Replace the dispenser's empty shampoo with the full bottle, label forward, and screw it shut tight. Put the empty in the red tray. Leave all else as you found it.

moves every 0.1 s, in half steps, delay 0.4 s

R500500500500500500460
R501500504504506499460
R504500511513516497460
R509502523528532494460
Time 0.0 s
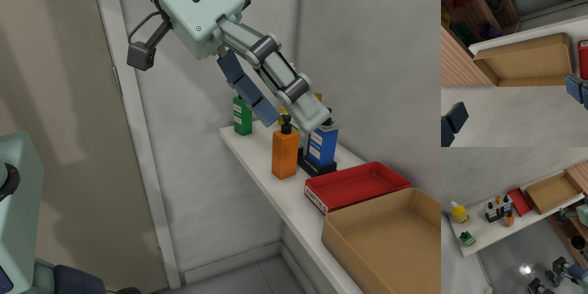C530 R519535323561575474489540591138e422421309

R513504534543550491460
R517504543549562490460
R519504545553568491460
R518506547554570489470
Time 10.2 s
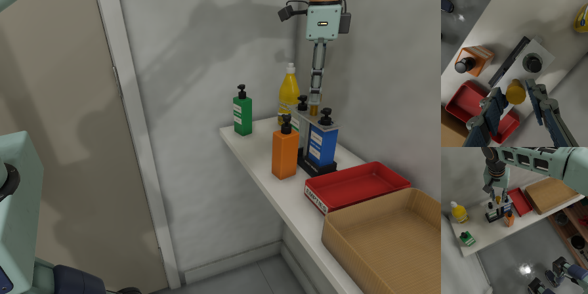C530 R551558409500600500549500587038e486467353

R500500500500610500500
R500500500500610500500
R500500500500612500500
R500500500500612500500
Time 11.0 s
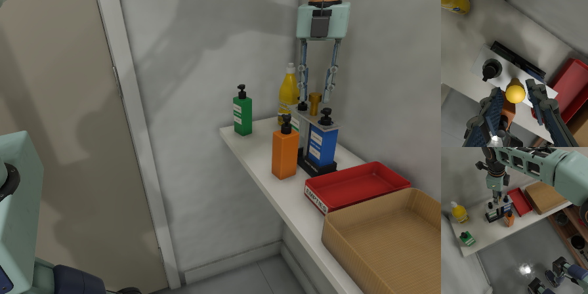C530 R551558409500600500582500443038e481466361

R500500500500610500500
R500500500500610500500
R500500500500612500500
R500500500500612500500
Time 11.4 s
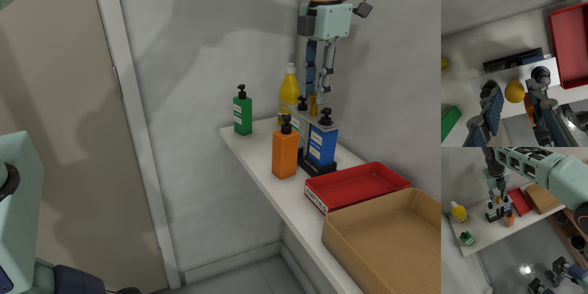C530 R551558409500600500513500401038e479468364

R500500500500612500500
R500500500500610500500
R500500498500610500500
R500500500500608500500e488512520
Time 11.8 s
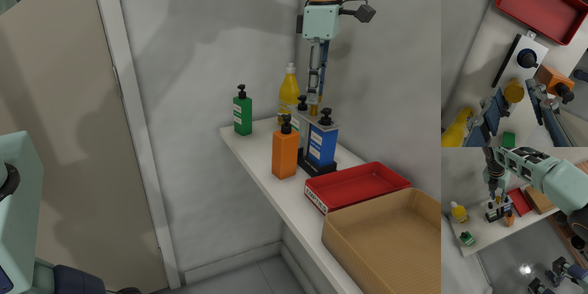C530 R551558409500600500435500424038e476469368

R500500500500610500500
R500500502500610500500
R500500500500602500462
R500500500500568500500
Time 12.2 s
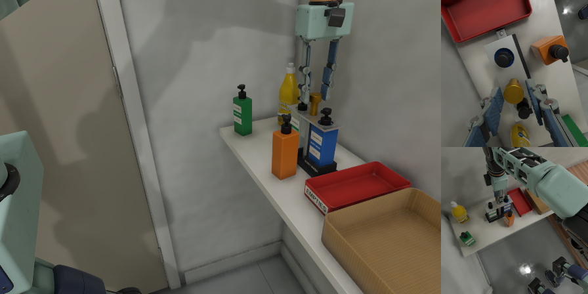C530 R551558409500600500400500496038e474471371

R500500500500518500500
R500500500500460500500
R500500500500412500500
R500500500500392500500
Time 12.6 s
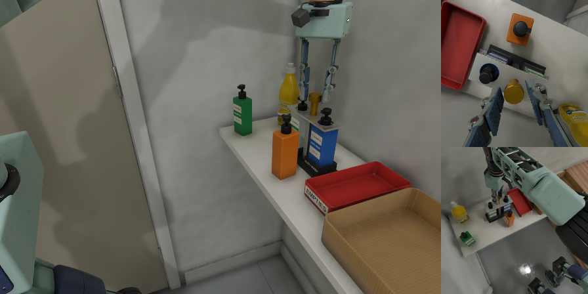C530 R551558409500600500421500561030e472472374

R498500500500390500500
R498500502500390500500
R498500502500390500500
R498500502500390500500
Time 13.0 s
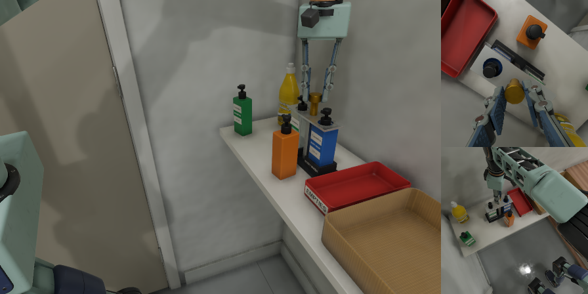C530 R552558409500600500401500514028e474471372

R498500502500390500500
R498500502500390500500e506494491
R498500502500390500500
R496500501500390500500
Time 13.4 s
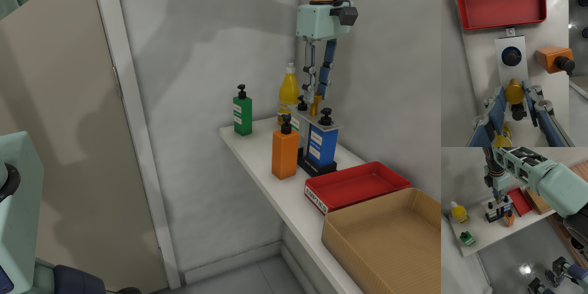C530 R552558409500600500417500444028e476470369

R496500499500390500500
R496500499500390502500
R496500499500388502500
R496500499500390502500
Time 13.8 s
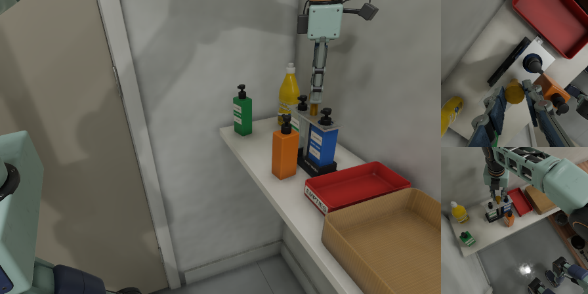C530 R552558409501600500495500400028e478468366

R496500499498388502500
R496502499498388502500
R496502499500390500500
R497502497500392500500
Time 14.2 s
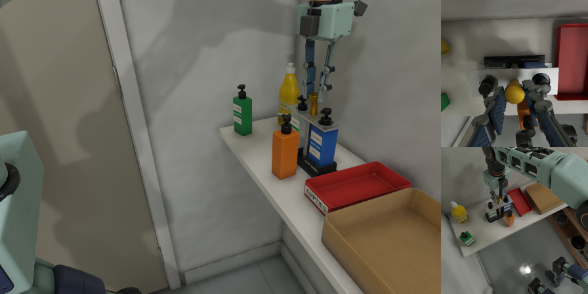C530 R552558409500600501570500429028e480467362

R497502497500390500500
R497502497498388500500
R497502497498388500500
R497502497500388500500
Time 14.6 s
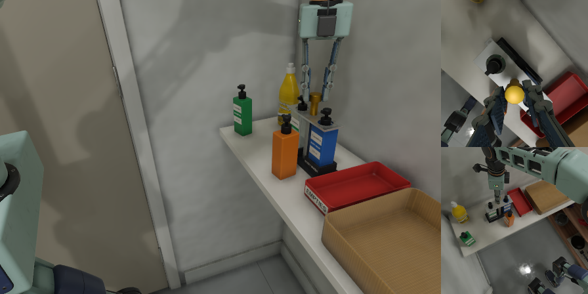C530 R552558409500600501600500504028e483466358

R498502498500388500500
R498502498500390500500
R498502498500388500500e508502490
R498502498500388502500
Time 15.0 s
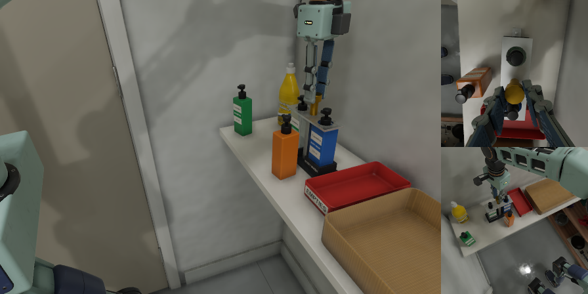C530 R552557409500600500563500577028e486467354

R498502500500398500500
R498502500500436500500
R498502500500476502500
hold
